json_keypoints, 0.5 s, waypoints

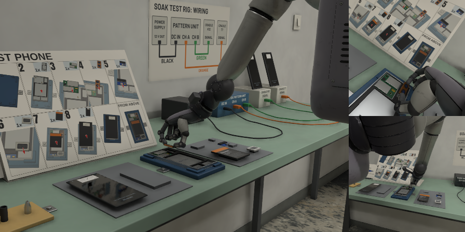R 541 -52 27, -5 39 -92, 100 7 -2, 15, tips 14 20 91, 14 57 92, 5 38 53, -8 36 47. Base. Camera -155 598 310, 71 -68 -21, -69 -73 2
{"arm": {"points": [546.5, -97.9, 137.5, 523.3, -52.8, 27.3, 558.7, -50.4, 26.5], "thumb": [14.1, 19.6, 90.8], "index": [14.4, 57.5, 91.6], "middle": [5.2, 37.8, 53.1], "ring": [-8.5, 36.2, 46.9]}, "base": [0.0, 0.0, 0.000]}

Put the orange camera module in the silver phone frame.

{"arm": {"points": [546.1, -108.6, 127.4, 530.5, -51.2, 22.7, 550.7, -50.1, 22.2], "thumb": [14.1, 24.5, 88.6], "index": [15.5, 50.5, 88.6], "middle": [5.2, 37.8, 53.0], "ring": [-8.5, 36.2, 46.8]}, "base": [-0.1, -0.1, 0.000]}
